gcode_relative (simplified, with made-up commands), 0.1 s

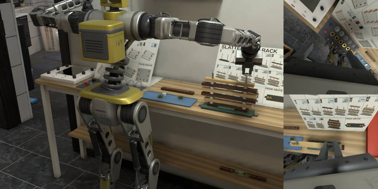R 287 -543 210, 54 14 -83, 26 -97 1, 18. L 320 380 315, 0 0 -100, 48 -88 0, 110. Base. Camera -1189 -851 670, 80 47 -36, 50 -87 -4

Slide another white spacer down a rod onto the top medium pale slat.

T1 G91 G1 X-0.8 Y0.6 Z-6.0 A0.0 B0.0 C0.0 S15.8
